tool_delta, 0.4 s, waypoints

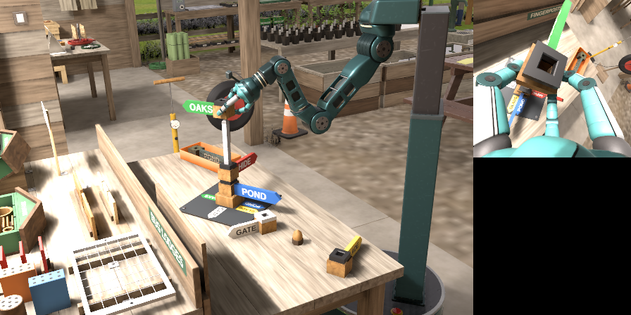R -48 502 1735, -61 66 44, 58 -2 82, 49, tips 0 -59 155, 16 9 156, -17 10 156. Base. Camera 892, -2 38 93, 100 5 0

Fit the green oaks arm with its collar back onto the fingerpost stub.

R406497583500501501485t500533496i487492494m508495497 B500500500
